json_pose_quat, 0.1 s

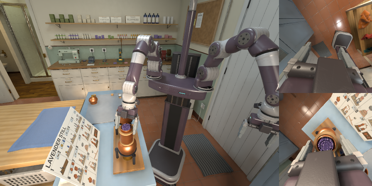R 570 -112 1093, 29 4 -96, 15 -99 0, 94. L 332 458 1115, 0 0 -100, 0 -100 0, 94. Base. Camera 966 200 1585, -76 -44 -48, -50 86 1
{"right": {"position": [0.570, -0.112, 1.093], "rotation": [0.011, -0.986, -0.072, -0.149], "gripper": 0.094}, "left": {"position": [0.332, 0.458, 1.115], "rotation": [0.001, 1.000, 0.000, -0.001], "gripper": 0.094}, "base": [0.000, 0.000, 0.000]}

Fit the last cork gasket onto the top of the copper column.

{"right": {"position": [0.571, -0.111, 1.093], "rotation": [0.010, -0.986, -0.072, -0.150]}, "left": {"rotation": [0.000, 1.000, 0.000, -0.001]}}
